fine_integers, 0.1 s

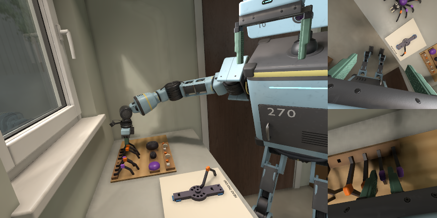R 382 -772 825, 10 -9 -99, -66 -75 0, 25. L 431 -33 1272, 0 0 -100, 0 -100 0, 110. Base. Camera 888 70 1290, -69 -68 -27, -67 73 -12
38186,-77222,82524,28883,-10905,1952,2472,43092,-3340,127151,-31406,-30,12,11000,0,0,0

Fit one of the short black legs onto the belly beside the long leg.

38202,-77219,82426,28878,-10901,1968,772,43072,-3316,127166,-31406,-31,9,11000,-1,-1,0
